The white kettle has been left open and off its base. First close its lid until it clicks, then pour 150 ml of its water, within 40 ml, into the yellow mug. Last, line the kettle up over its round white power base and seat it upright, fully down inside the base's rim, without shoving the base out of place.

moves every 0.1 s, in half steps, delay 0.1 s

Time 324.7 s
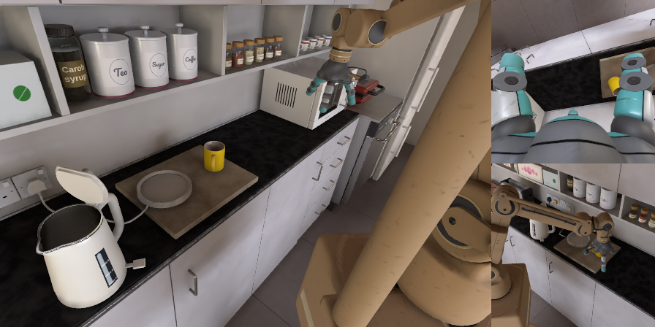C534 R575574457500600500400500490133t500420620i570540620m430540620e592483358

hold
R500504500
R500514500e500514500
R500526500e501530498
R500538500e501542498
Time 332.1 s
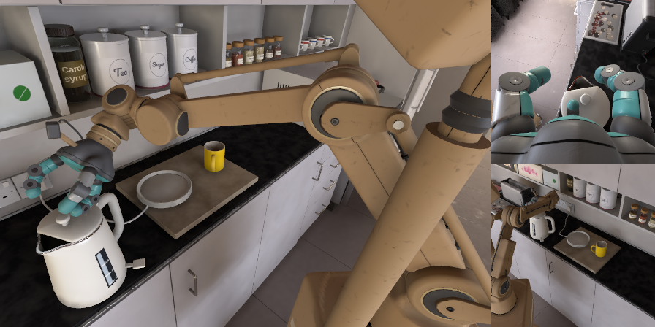C534 R425592342466553422431542559069t500454620i539522620m461523620e541536345

R500524491
R501520498
R500516500
R500514500
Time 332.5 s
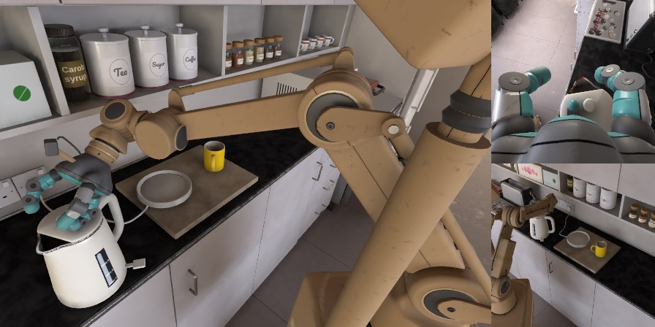C534 R424597339466553422431542559069t500454620i539522620m461523620e539537344

R501512498m498501500
R499512497m495503501
Rm493504501
Rm490506502
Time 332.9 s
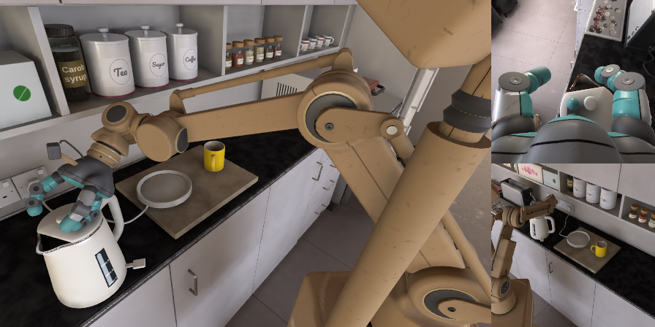C534 R425599340466554423431542559065t500454620i539522620m467519618e539537345

Rm489507502
Rm487507502
R499504497i501500500m486508502
R507492508t500496500i504502500m481511502
R522478522t500493500i507504500m476514500
R545472548496502500500t500490500i509505500m473516498
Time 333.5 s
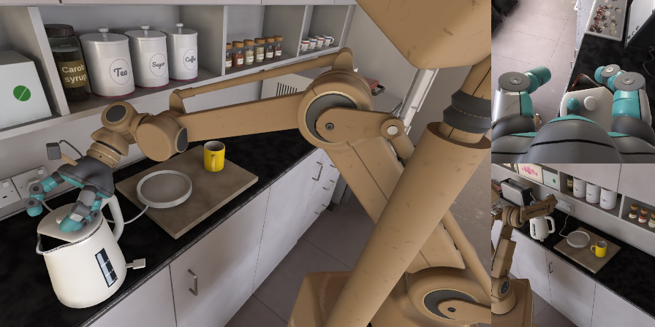C534 R425599340466554423431542559067t500454620i540523620m464521619e539537345

R564478568t500488500i511506500m475515495
R564498582497498501500t500488500i511506500m492505499
R551522589497496501500t500490500i510506500m500500501
R532542592497494501500t500493500m506497502
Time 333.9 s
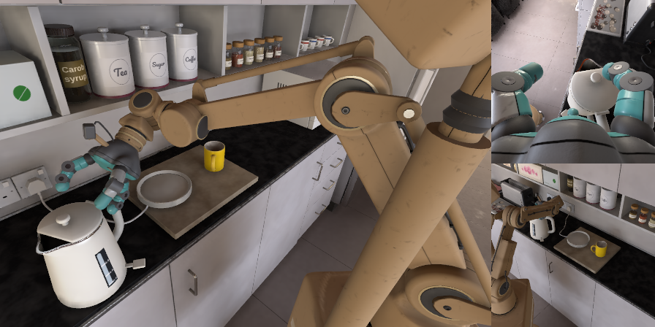C534 R436595353466552422431542559104t500442620i550529620m438536617e546533349

R517554591497492501500
R500564588500490500500
R487570583500488500500
R477574576500488500500
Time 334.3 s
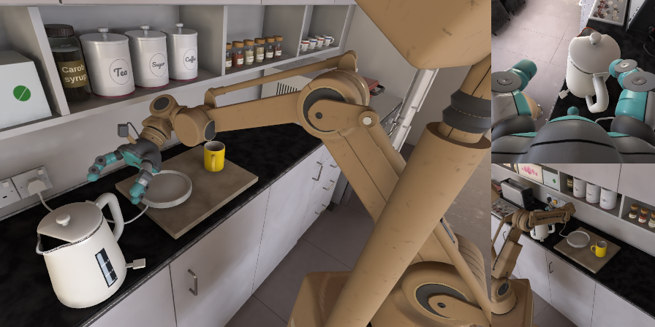C534 R440606371469551419428543554109t500435620i556532620m443533619e541542359

R472580569498490499500
R464584558500490500500
R461586545500490500500
R469574522500492500500
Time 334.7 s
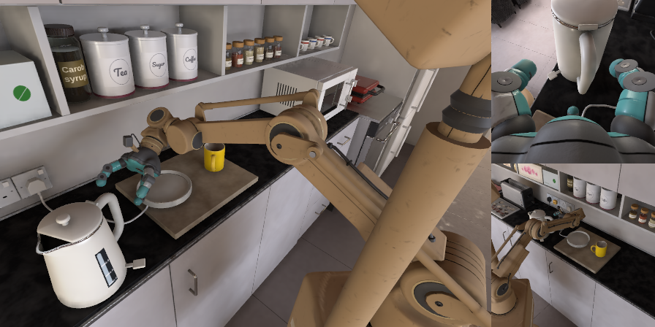C534 R435622386476550417424543548109t500435620i556532620m443533619e532565370

R480556503
R491528495
R497510496
hold
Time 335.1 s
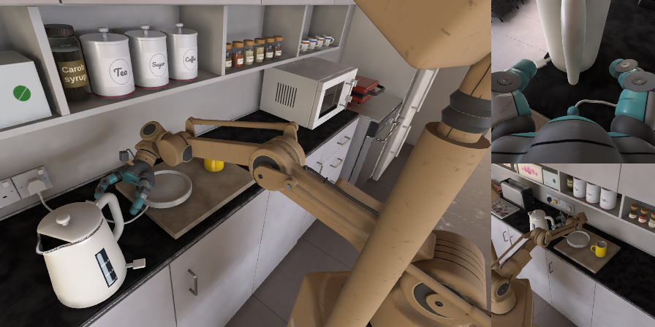C534 R430634389479550416422543545109t500435620i556532620m443533619e527583373

hold
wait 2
R502498501
R502496501
hold
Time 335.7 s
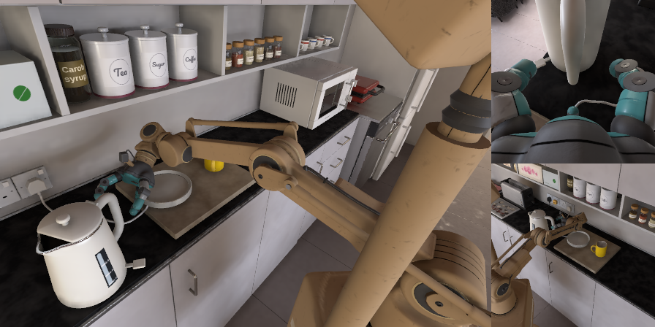C534 R430635389479550416422543545109t500435620i556532620m443533619e527582373

hold
hold
R496502489t500503500i498499500m503498500
R496506478t500504500i497498500m505497500
R491512464t500504500
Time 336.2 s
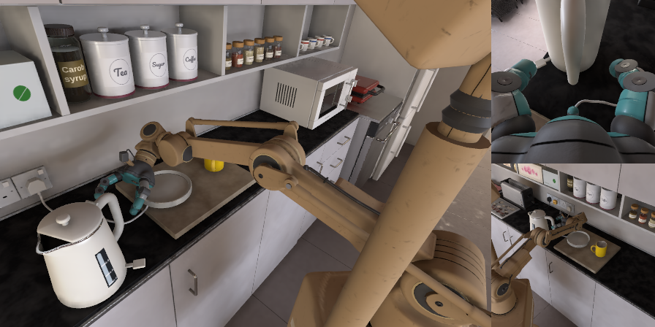C534 R429634388479550416422543545109t500435620i556532620m444533619e527582373

R490516457t500504500i497498500
R490516457t500502500m503498500
R492516462t500508500i490494500m511494500
R494512472t500501500i499499500m501500500
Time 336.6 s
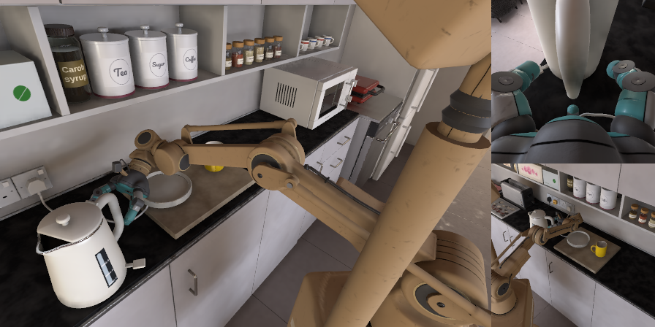C534 R428637381479550416422543545101t500439620i553531620m448530619e525579370

R497508480
R499504488m496502500
hold
Rm498501500
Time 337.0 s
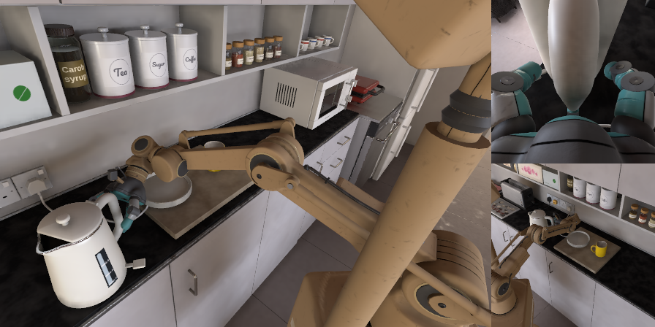C534 R427640376479550416422543545096t500441620i551529620m449529619e524578368

hold
Rt500501500i499500500m502499500
R500500500t500504500i496498500m505497500
hold
Rt500504500m501499500
Rt500505500i496498500
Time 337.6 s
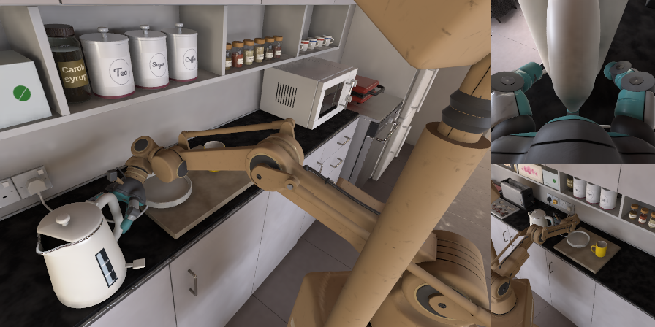C534 R426640376479550416422543545095t500443620i550529620m450529619e524578368

Rt500505500i496498500
Rt500505500i496498500
Rt500505500i496498500
Rt500505500i496498500
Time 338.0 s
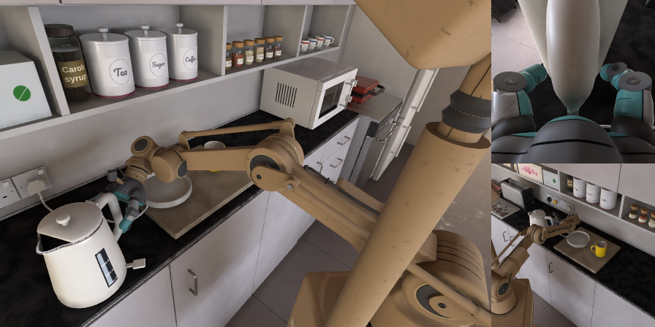C534 R426640376479550416422543545087t500449620i545526620m450529619e524578368

Rt500505500i496497500
Rt500506499i496497499
Rt500506499i495497499
Rt500505500i495497500
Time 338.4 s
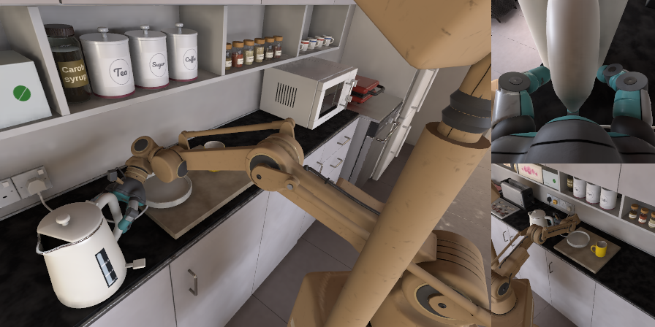C534 R426640376479550416422543545079t500455620i541524620m450529619e524578368

Rt500504500
Rt500504500i496498500
Rt500505500i496497500
Ri495497500
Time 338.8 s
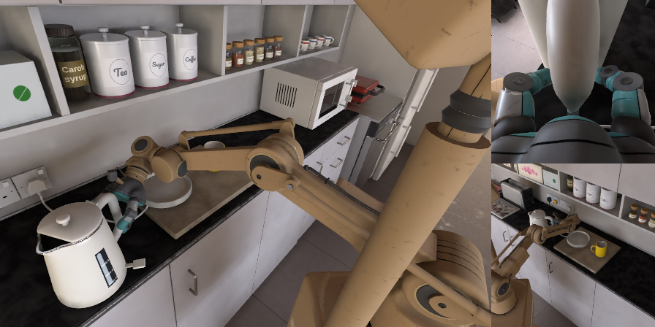C534 R426640376479550416422543545073t500460619i537521620m450529619e524578368

Rt500504500
Rt500505500i496497500
Ri495497500
Rt500505500
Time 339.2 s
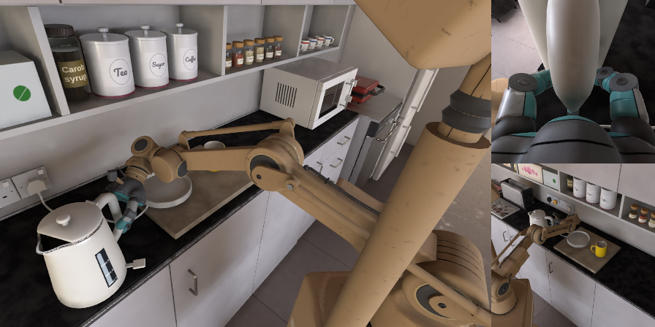C534 R426640376479550416422543545066t500466619i532519620m450529619e524578368

Rt500505500i495497500
Rt500505500i495497500
Rt500505500i495497500
Rt500505500i495497500
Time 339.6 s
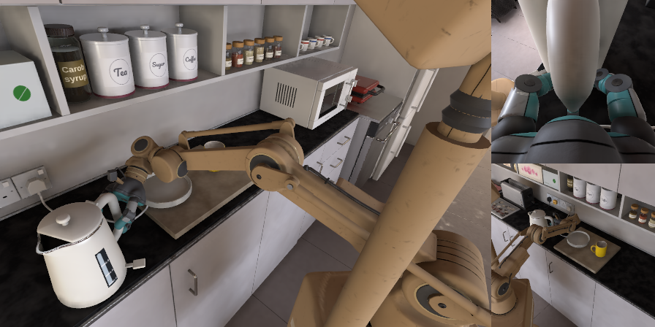C534 R426640376479550416422543545058t500471619i527516620m450529619e524578368

Rt500505500i495497500
Rt500505500i495497500
Rt500505500i495497499
Rt500505500i494497500
